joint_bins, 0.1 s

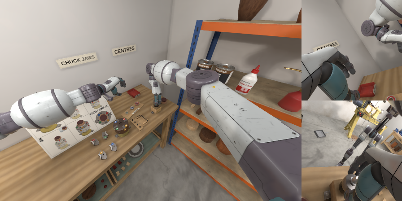R joints 99 2 -104 35 115 -112 -154, 779 -28 110, -1 0 -100, -99 -14 1, 43, tips 21 27 153, 34 89 155, 8 90 155. L joints 71 64 -67 115 16 -36 64, 765 237 225, 55 -17 -82, -79 24 -57, 46, tips 22 -24 153, 34 -91 154, 9 -91 154. Torso joints 537. Base. Head 2 40. Camera 155 2 643, 76 2 -65, 3 -100 0

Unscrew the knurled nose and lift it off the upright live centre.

128 127 128 127 128 128 127 93 128 128 128 128 128 128 128 129 128 128 128 128 128 128 128 128 99 128 128 128 128 128 128 128 128 128 128 128 128 128 128 128
